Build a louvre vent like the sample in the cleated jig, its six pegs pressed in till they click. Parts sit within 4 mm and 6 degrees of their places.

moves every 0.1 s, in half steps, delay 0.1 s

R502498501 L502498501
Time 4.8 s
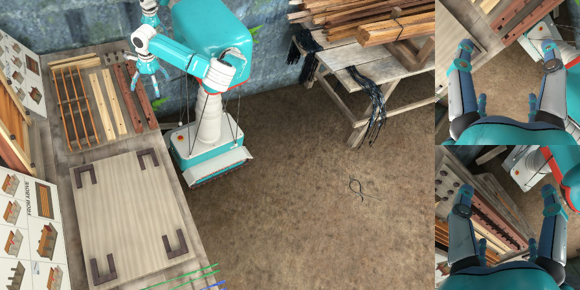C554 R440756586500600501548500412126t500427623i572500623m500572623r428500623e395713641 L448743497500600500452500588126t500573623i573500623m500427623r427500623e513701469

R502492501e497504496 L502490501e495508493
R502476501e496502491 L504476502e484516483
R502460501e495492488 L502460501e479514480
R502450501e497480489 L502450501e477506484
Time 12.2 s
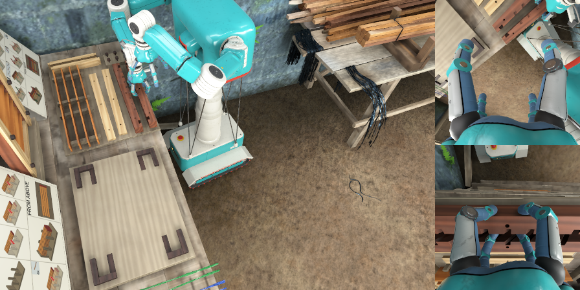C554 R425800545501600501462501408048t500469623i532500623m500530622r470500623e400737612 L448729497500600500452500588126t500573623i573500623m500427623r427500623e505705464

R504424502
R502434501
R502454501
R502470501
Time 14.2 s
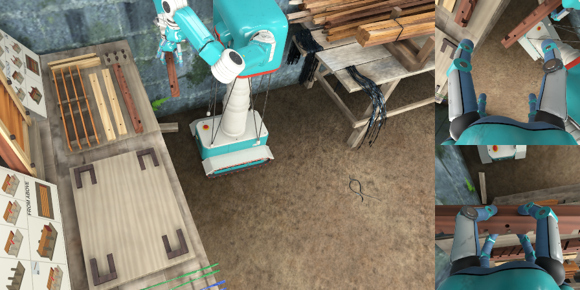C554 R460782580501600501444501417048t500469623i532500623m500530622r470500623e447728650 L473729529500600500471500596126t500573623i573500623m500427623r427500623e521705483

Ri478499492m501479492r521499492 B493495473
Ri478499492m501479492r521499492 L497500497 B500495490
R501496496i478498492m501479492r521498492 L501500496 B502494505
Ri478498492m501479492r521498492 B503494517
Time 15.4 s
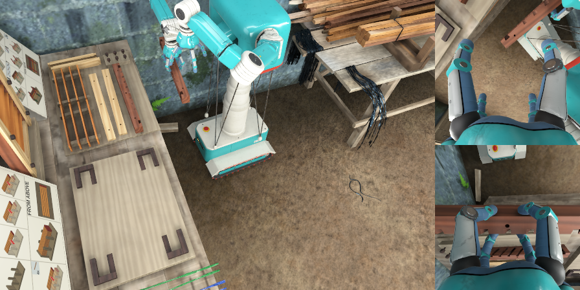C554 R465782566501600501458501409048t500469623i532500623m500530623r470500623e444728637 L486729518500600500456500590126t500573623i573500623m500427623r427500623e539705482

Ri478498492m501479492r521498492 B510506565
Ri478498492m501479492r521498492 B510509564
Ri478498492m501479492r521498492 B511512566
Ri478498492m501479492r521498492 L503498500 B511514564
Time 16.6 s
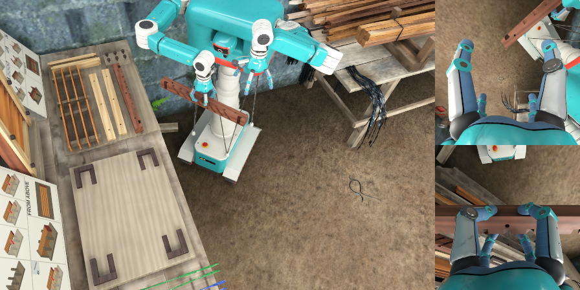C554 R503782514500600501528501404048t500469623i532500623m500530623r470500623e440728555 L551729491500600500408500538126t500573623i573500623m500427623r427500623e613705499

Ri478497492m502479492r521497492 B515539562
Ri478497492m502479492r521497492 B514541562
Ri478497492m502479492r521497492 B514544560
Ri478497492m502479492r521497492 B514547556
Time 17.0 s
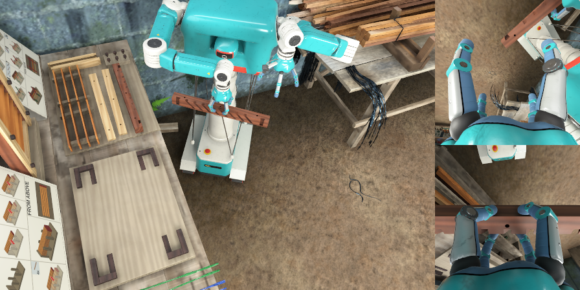C554 R522782502500600501551501414048t500469623i532500623m500530623r470500623e452728526 L575729492500600500401500514126t500573623i573500623m500427623r427500623e633705515

Ri478497492m502479492r521497492 B513550555
R502496500i478497492m502479492r521497492 B511552553
Ri478497492m502479492r521497492 B510555549
Ri478497492m502479492r521497492 B510558543
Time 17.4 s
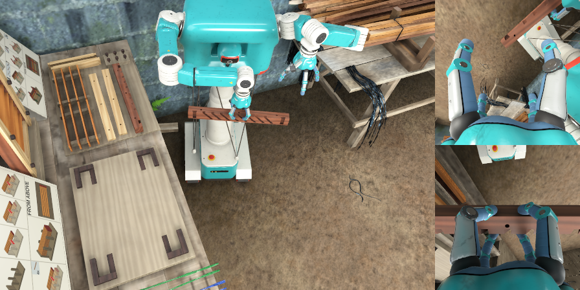C554 R542782495499600501569501428048t500469623i532500623m500530623r470500623e468728502 L595729497500600500400500492126t500573623i573500623m500427623r427500623e647705533

Ri478497492m502479492r521497492 B509560541
Ri478497492m502479492r521497492 B508562538
Ri478497492m502479492r521497492 B507564533
Ri478497492m502479492r521497492 B506566526
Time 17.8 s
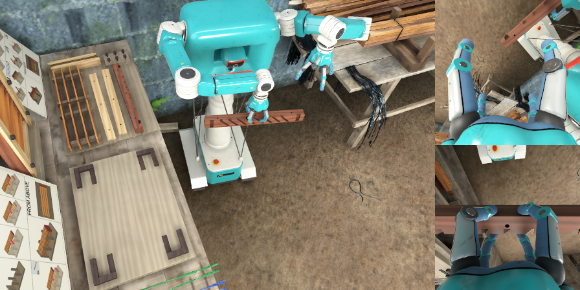C554 R559782492499600501581501441048t500469623i532500623m500530623r470500623e486728485 L611729503500600500403500474126t500573623i573500623m500427623r427500623e656705549

Ri478497492m502479492r521497492 B505568522
Ri478497492m502479492r521497492 L500498500 B503570517
Ri478497492m502479492r521497492 B502572511
Ri478497492m502479492r521497492 B501573505
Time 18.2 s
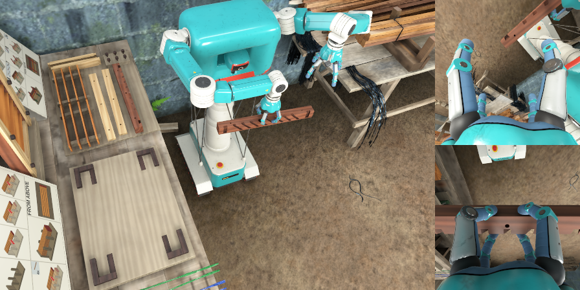C554 R571782491499600501588501452048t500469623i532500623m500530623r470500623e500728475 L621730509500600501408500462126t500573623i573500623m500427623r427500623e660705561

Ri478497492m502479492r521497492 B500574500
R497494503i478497492m502479492r521497492 L497496503 B500575497
Rt500515494i478497492m502479492r521497492 B499575503
Ri478497492m502479492r521497492
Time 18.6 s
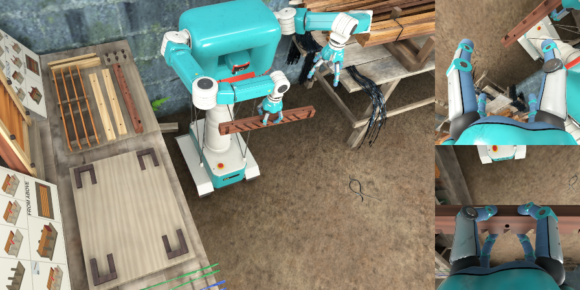C554 R571782490499600501588501452048t500469623i532500623m500530623r470500623e502728473 L621729508500600500407500462126t500573623i573500623m500427623r427500623e660705562

Ri478497492m502479492r521497492
R501494503i478497492m502479492r521497492
Ri478497492m502479492r521497492
Ri478497492m502479492r521497492
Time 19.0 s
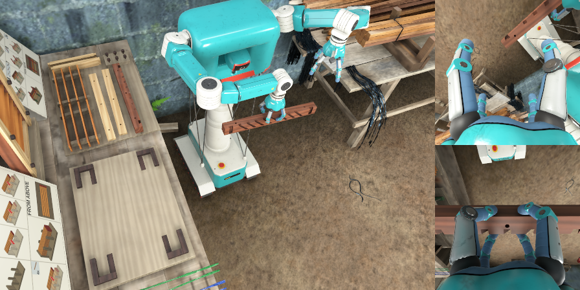C554 R576782494499600501590501457048t500469622i532500623m500530623r470500623e506728472 L625729514500600500410500456126t500573623i573500623m500427623r427500623e661705568

Ri478497492m502479492r521497492
Ri478497492m502479492r521497492
Ri478497492m502479492r521497492
Ri478497492m502479492r521497492
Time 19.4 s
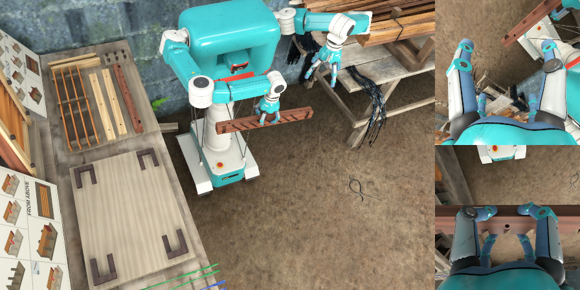C554 R570782491499600501587501451048t500469622i531500623m500530623r470500623e499728475 L620729508500600501407500463126t500573623i573500623m500427623r427500623e660705560

Ri478497492m502479492r521497492
R494496493500502500500i478497492m502479492r521497492 B499501488
R471496478500510500500i478497492m502479492r521497492 L491498491501502498500
R451492478501516498500t500515495i478497492m502479492r520497492 L492492503
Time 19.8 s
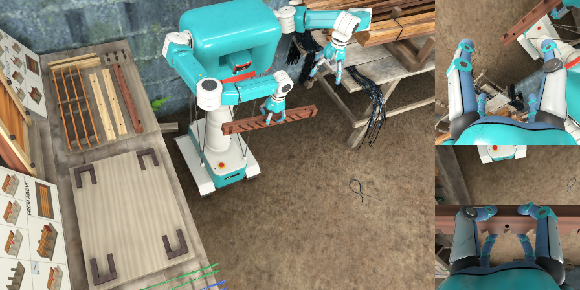C554 R575783492499600502590502456048t500469622i531500623m500530623r470500623e505728473 L625730513500600501410500457126t500573623i573500623m500427623r427500623e661705567

R431492449498528499500i478497492m502480492r521497492 L493496501500504500500
R417502425502532501500i478497492m502480492r521497492 L499502487
R413498428502534501500i478497492m502480492r520497492 L502498501500498500500
R411492438500534500500i478497492m502480492r520496492 L503492519
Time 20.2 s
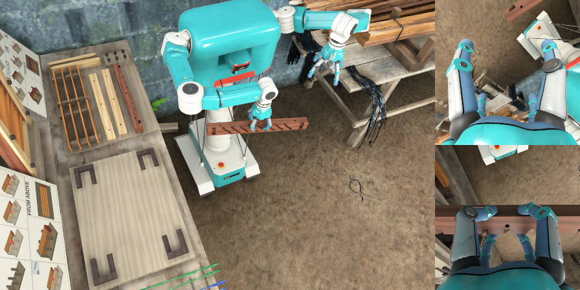C554 R558783480499600502577502437048t500469622i531500623m500530623r470500623e489729468 L622730510500600501408501461126t500573623i573500623m500427623r427500623e660705565

R409494433498534499500i478496492m502480492r520496493e407494489 L502494516
R410498425500534500500i478496492m502480492r520496493e406494495 L503500503500498500500
R412498426500536500500i478496492m502480492r520496493e410496501
R408494429499536502500i478496492m502480492r520496492e417494506 L500496504
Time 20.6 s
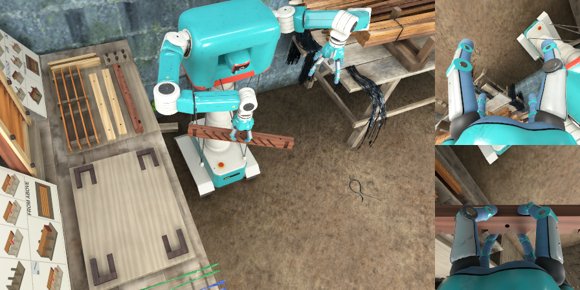C554 R538783465500600502558501419048t500469622i531500623m500530623r470500623e468728465 L623730512500600500409500459126t500573623i573500623m500427623r427500623e660705566

R406494430499536502500i478496492m502480492r520496492e422492510 L498496506500500500500
R407496428500536500500i478496492m502480492r520496492e422492515
R407496426500536500500i478496492m502480492r520496493
R407494428500536500500i478496492m502480492r520496493
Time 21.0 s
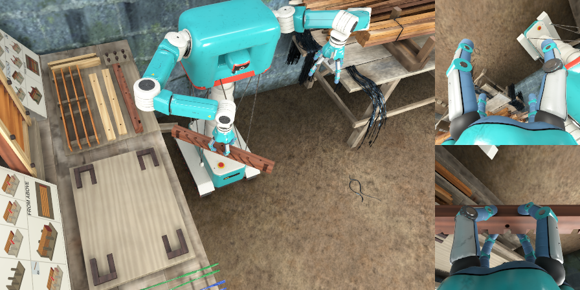C554 R519783449500600501534501406048t500469622i531500623m500530623r470500622e450727467 L623729512500600501409500459126t500573623i573500623m500427623r427500623e661705566

R404496429500536500500i478496492m502480492r520496493
R407496428500536500500i478496491m503480491r520496492
R407496428499536502500i478496492m503480492r520496492 L501496503
R407496428499536502500i478496492m503480492r520496492
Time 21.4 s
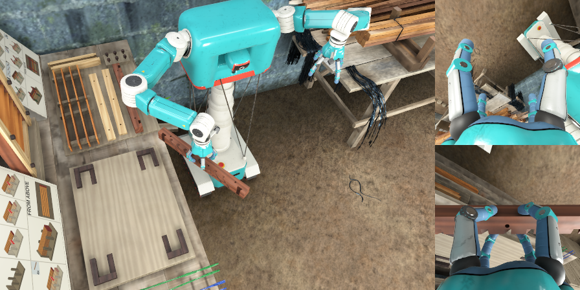C554 R498783433501600502508502400048t500469622i531500623m500530622r470500623e438727471 L623729512500600501409500459126t500573623i573500623m500427623r427500623e661705566

R407494428498536499500i478496491m503480492r520496492
R406496430498536499500i478496491m503480492r520496492e483494510
R407496428498536499500i478496491m503480492r520496492
R409494431500534500500i478496491m503480492r520496492
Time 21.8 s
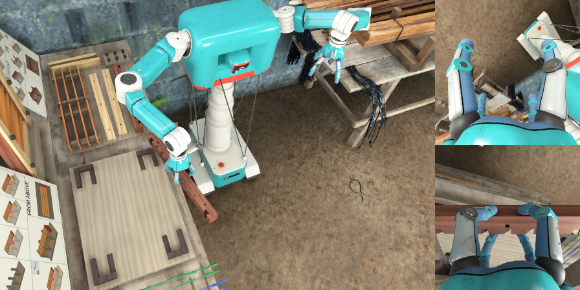C554 R478783417501600501481501402048t500469622i531500623m500530622r470500622e433727474 L623729512500600501409500459126t500573623i573500623m500427623r427500623e661705566

R421498441500530500500i478496491m503480492r520496492
R437502454499524502500i478496491m503480492r520496492
R463508474497516501500i478496491m503480492r520496492 L499498502
R483512489i478496491m503480492r520496492 L499498502
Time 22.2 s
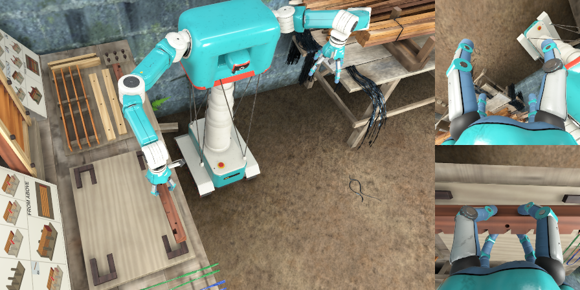C554 R463784405501600501461501408048t500469622i531500623m500530622r470500622e436729472 L623729512500600500409500459126t500573623i573500623m500427623r427500623e661705567

R494506498500502500500i478496491m503480492r520496492
Rt500516494i478496491m503480492r520496492
R498494504i478496491m503480492r520496492 L497496501
R497494503i478496491m503480492r520496492
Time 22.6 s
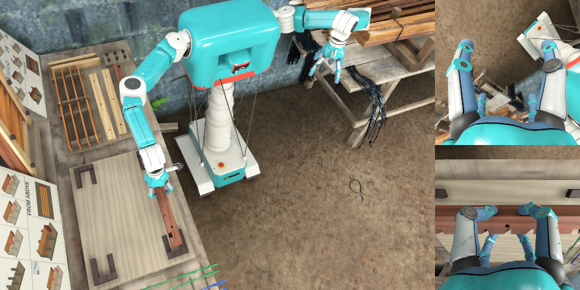C554 R462786404501600501459501409048t500469622i531500623m500530622r470500622e436730472 L623729512500600501409500459126t500573623i573500623m500427623r427500623e661705566

Ri478496491m503480492r520496492
Ri478496491m503480492r520496492
Ri478496491m503480492r520496492
Ri478496491m503480492r520496492 L500498504
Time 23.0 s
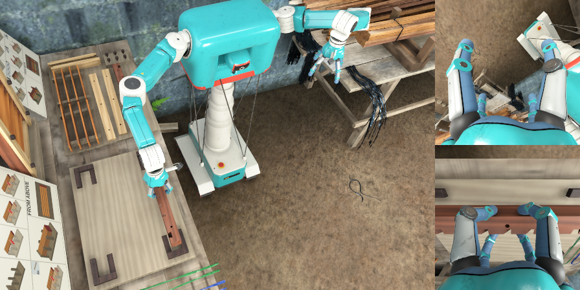C554 R461786404501600501459501409048t500469622i531500623m500530622r470500622e436730472 L623729512500600501409500459126t500573623i573500623m500427623r427500623e660705566

Ri478496491m503480492r520496492
Ri478496491m503480492r520496492
Ri478496491m503480492r520496492
Ri478496491m503480492r520496492
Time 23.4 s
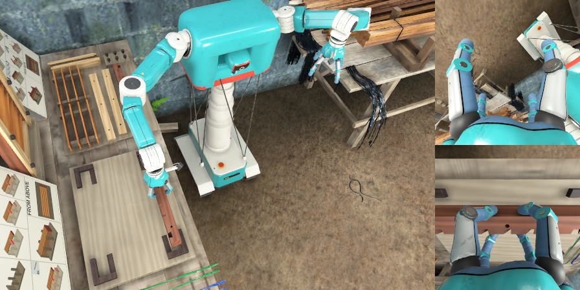C554 R461786404501600501459501409048t500469622i531500623m500530622r470500622e436730472 L623729512500600501409500459126t500573623i573500623m500427623r427500623e660705566

R501494503i478496491m503480492r520496492
Ri478496491m503480492r520496492
Ri478496491m503480492r520496492
R501494503i478496491m503480492r520496492
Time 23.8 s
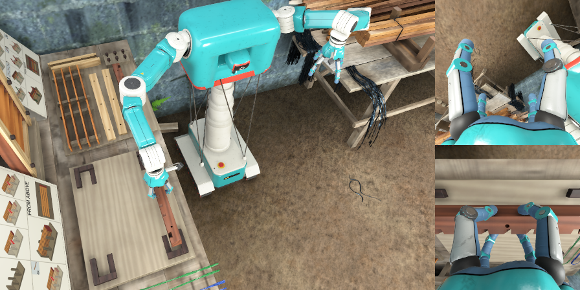C554 R461786404501600501459501409048t500469622i531500623m500530622r470500622e436730472 L623729512500600501409500459126t500573623i573500623m500427623r427500623e660705566

Ri478496491m503481492r520496492
Ri478496491m503481492r520496492
R497502503i477496491m503480492r520496492
R494514504i477496491m503480492r520496492
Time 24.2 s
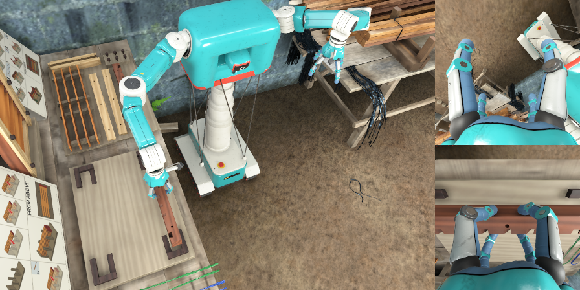C554 R462786404501600501459501409048t500469622i531500622m500530622r470500622e436730472 L623729512500600501409500459126t500573623i573500623m500427623r427500623e660705566

R492524503i478496491m503481492r520496492
R495528502502500501500i478496492m503481493r520496493
R497528503i477496491m503481492r520496492
R498522504502500501500i477496491m503481492r520496492
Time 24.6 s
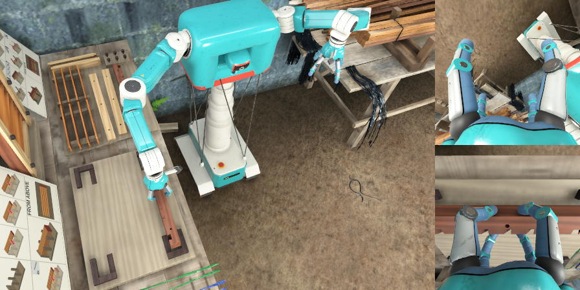C554 R461793405501600502459502409048t500469622i531500623m500530622r470500622e436733472 L623729512500600501409500459126t500573623i573500623m500427623r427500623e660705566

R498514504502500501500i477496491m503481492r520496492
R499510502502500501500i477496492m503481493r520496493
R501504498i477496492m503481493r520496493
R504498495i477496491m503481492r520496492
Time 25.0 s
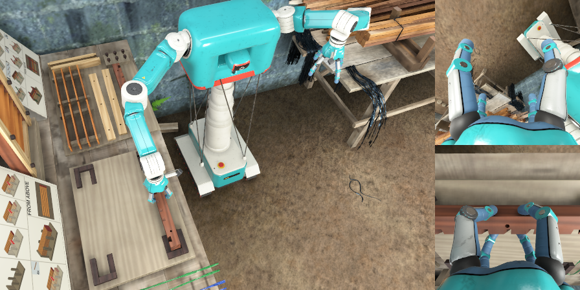C554 R460797405500600504459503409048t500469622i531500623m500530622r470500623e437735471 L623729512500600501409500459126t500573623i573500623m500427623r427500623e660705566

R503496497i477496491m503481493r520496492
R502498501498500499500i477496491m503481493r520495492
R499500502496500498500i477496491m503481493r520495492
R499500502494500498500i477496491m503481493r520495492
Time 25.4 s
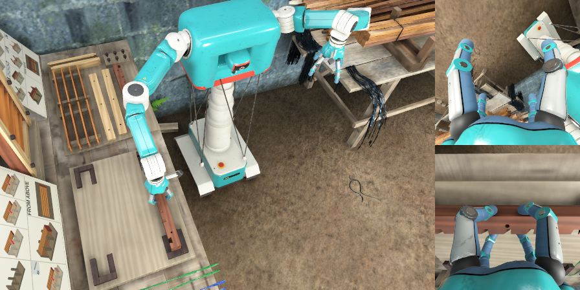C554 R461798404500600503459503409048t500469622i531500623m500530622r470500622e438736471 L623729512500600501409500459126t500573623i573500623m500427623r427500623e660705566

R503500503i478495491m503481493r520495492
R505498504i477495491m503481493r520495492
R505498504i477495491m503481493r520495493
R503500503i477495491m503481493r520495492
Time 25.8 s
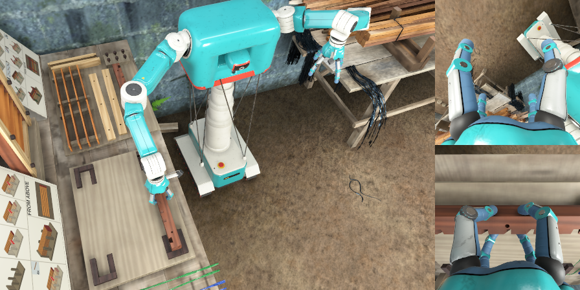C554 R461799404501600501459501409048t500469622i531500623m500530622r470500622e436736472 L623729512500600501409500459126t500573623i573500623m500427623r427500623e660705566

R501502503i477495491m503481493r520495492
R501502503i477495491m503481493r520495492
R499500502i477495491m503481493r520495492
Ri477495491m503481493r520495492
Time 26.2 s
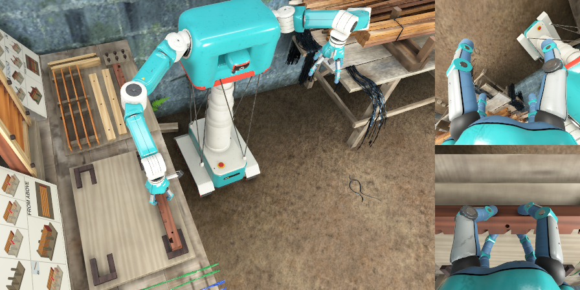C554 R461800404501600501459501409048t500469622i531500623m500530622r470500622e436737472 L623729512500600501409500459126t500573623i573500623m500427623r427500623e660705566

Ri477495491m503481493r520495492
Ri477495491m503481493r520495492
Ri477495491m503481493r520495492
Ri477495491m503481493r520495492 E490500
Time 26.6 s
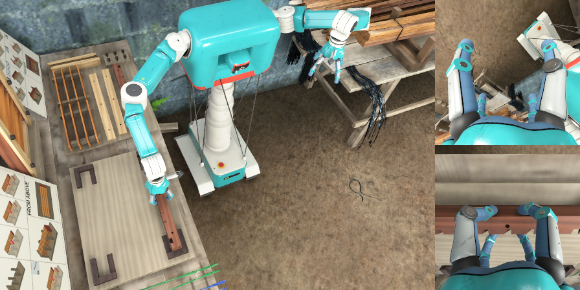C554 R461800404501600501459501409048t500469622i531500623m500530622r470500622e436737472 L623729512500600501409500459126t500573623i573500623m500427623r427500623e660705566

Ri477495491m503481493r520495492 E466500
Ri477495491m503481493r520495493 E432500
Ri477495491m503481493r520495492 E400500
Ri477495491m503481493r520495492 E380500
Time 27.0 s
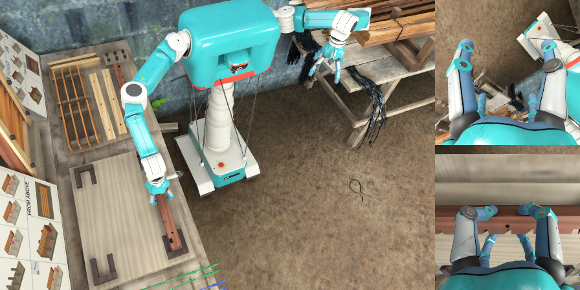C554 R461800404501600501459501409048t500469622i531500623m500530622r470500622e436737472 L623729512500600501409500459126t500573623i573500623m500427623r427500623e660705566

Ri477495491m503481493r520495492 E377500
R500496502i477495491m503481493r520495492 E392500
Ri477495491m503481493r520495492 E423500
Ri477495491m503481493r520495492
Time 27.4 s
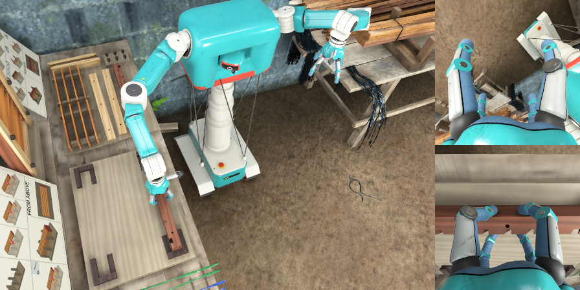C554 R461800404501600501459501409048t500469622i531500623m500530622r470500622e436737472 L623729512500600501409500459126t500573623i573500623m500427623r427500623e660705566

Ri477495491m503481493r520495492
Ri477495491m503481493r520495492
Ri477495491m503481493r520495492
Ri477495491m503481493r520495492
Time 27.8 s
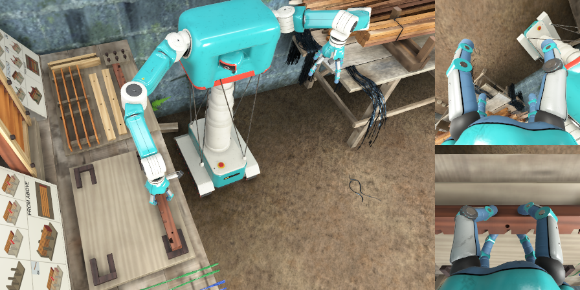C554 R461800404501600501459501409048t500469622i531500623m500530622r470500622e436737472 L623729512500600501409500459126t500573623i573500623m500427623r427500623e660705566

Ri477495491m503481493r520495492
Ri477495491m503481493r520495492
R501498502t500508498i488497496m502490497r510497497
Rt500499500i499500500m500499500r501500500
Rt500498500i501500500m500501500r499500500
Rt500497500i502500500m500502500r498500500
Rt500497500i503500500m500503500r497500500
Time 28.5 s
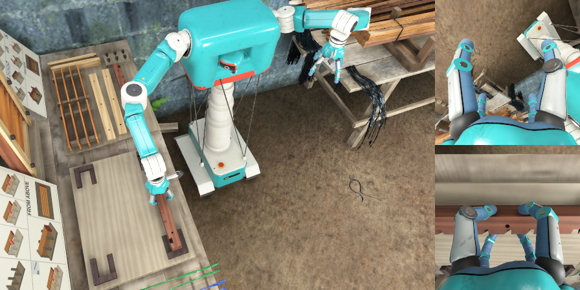C554 R461800404501600501459501409052t500467622i533500623m500532623r467500623e437737472 L623729512500600501409500459126t500573623i573500623m500427623r427500623e660705566

R499498503t500493500i507500500m500507500r493500500
Ri507500500m500508500r492500500
Ri505500500m500507500r494500500
Rm500503500r497500500
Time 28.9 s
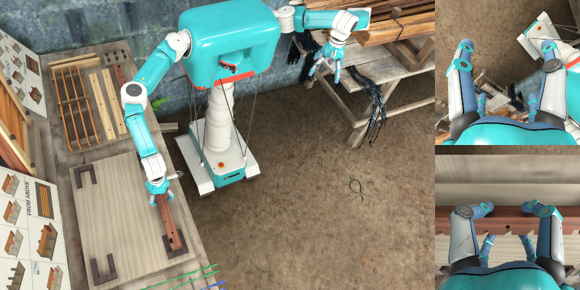C554 R462801405501600501460501409066t500460622i539500623m500539623r461500623e436737472 L623729512500600501409500459126t500573623i573500623m500427623r427500623e660705566

hold
R499486503t500500501
R499468503e496482501
R500442504e494466502
R499416509500498500500
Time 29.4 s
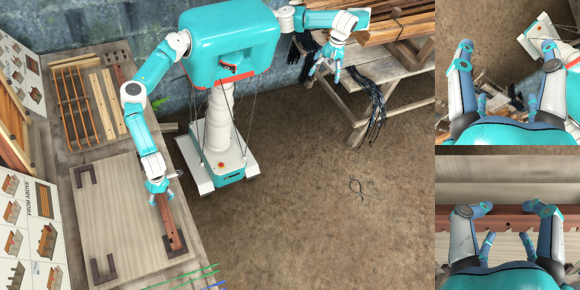C554 R461798405501600501459501409068t500459623i540500623m500541623r459500623e436735472 L623729512500600501409500459126t500573623i573500623m500427623r427500623e660705566

R498422533500490500500
R493456571500478500500
R489484601500470500500
R490494607500468500500
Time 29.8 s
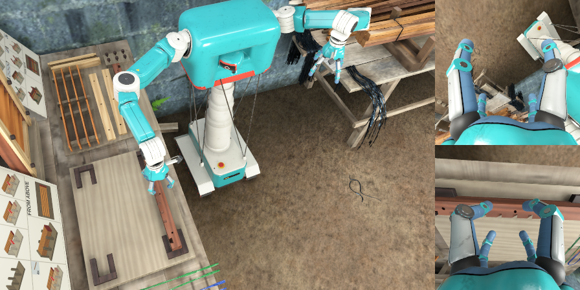C554 R461784412501600501467501406068t500460623i540500623m500541623r459500623e428727477 L623729512500600501409500459126t500573623i573500623m500427623r427500623e660705566

R493498599500470500500
R494498584500474500500
R493498565502482499500
R496498545502488499500
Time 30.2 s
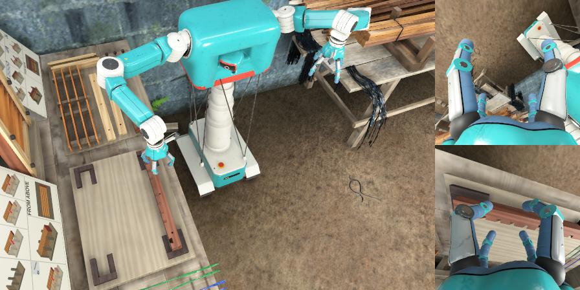C554 R459784433500600500488500401068t500460623i540500623m500541623r459500623e414722489 L623729512500600501409500459126t500573623i573500623m500427623r427500623e660705566

R497498527502492499500
R500498511
hold
R500498500500500500500
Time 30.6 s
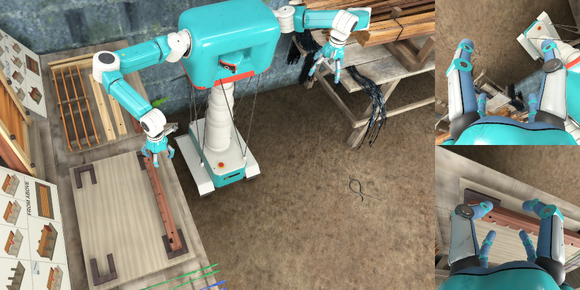C554 R458784439501600501494501400068t500460623i540500623m500541623r459500623e410720492 L623729512500600501409500459126t500573623i573500623m500427623r427500623e660705566

hold
B500500498
B500500490
B501500477
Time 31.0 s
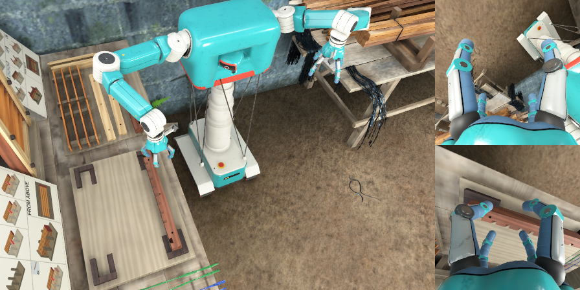C554 R458784439501600501494501400068t500460623i540500623m500541623r459500623e411720492 L623729512500600500409500459126t500573623i573500623m500427623r427500623e660705566

R497498503 L498496501 B502500463
R495498504 L497496499500502500500 B502499452
R496498502 L497498499 B503497443
B503496436
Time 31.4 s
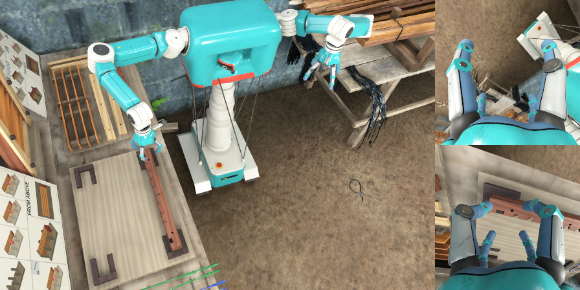C554 R444784448501600501483501401068t500460623i540500623m500541623r459500623e404720504 L616729501500600500405500470126t500573623i573500623m500427623r427500623e659705554

B504494430
L500498500 B504492426
R498498501 B505489426
L499498498 B505487427
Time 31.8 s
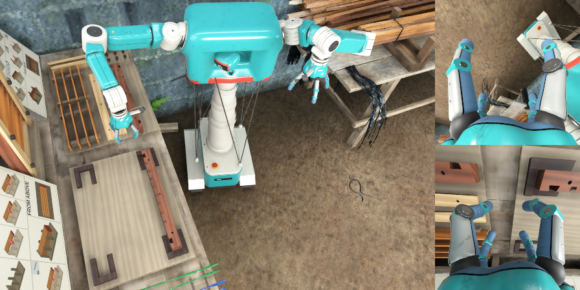C554 R419784468501600501462501407068t500460623i540500623m500541623r459500623e392720530 L598729483500600500400500492126t500573623i573500623m500427623r427500623e653705526

B505484431
B505481439
B505479439
B506477442
